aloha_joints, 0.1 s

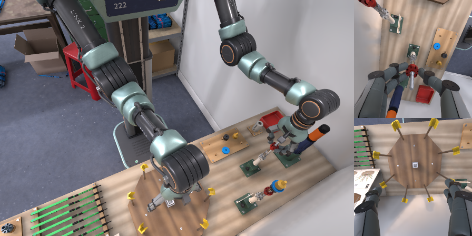R joints 41 -15 61 -11 -103 -83, 611 -110 1038, 0 0 -100, 0 100 0, 126, tips 0 -75 146, 12 74 147, -12 74 147. L joints 37 8 66 6 -103 7, 605 303 1019, 1 0 -100, -98 -18 -1, 18, tips 0 18 145, 12 -17 146, -12 -17 147. Torso joints 897. Base. Camera 709 -212 1633, -47 32 -82, 44 89 9
[0.649, 0.136, 1.153, 0.111, -1.792, 0.120, 0.15, 0.000, 0.018, 0.145, 0.012, -0.017, 0.146, -0.012, -0.017, 0.147, 0.718, -0.258, 1.065, -0.198, -1.795, -1.443, 1.00, 0.000, -0.075, 0.146, 0.012, 0.074, 0.147, -0.012, 0.074, 0.147, 0.897, 0.000, 0.000, 0.000]

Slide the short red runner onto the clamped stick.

[0.636, 0.131, 1.104, 0.107, -1.727, 0.117, 0.03, 0.000, 0.014, 0.144, 0.012, -0.014, 0.145, -0.012, -0.013, 0.145, 0.718, -0.257, 1.066, -0.198, -1.795, -1.443, 1.00, 0.000, -0.075, 0.146, 0.012, 0.074, 0.147, -0.012, 0.074, 0.147, 0.897, 0.000, 0.000, 0.000]
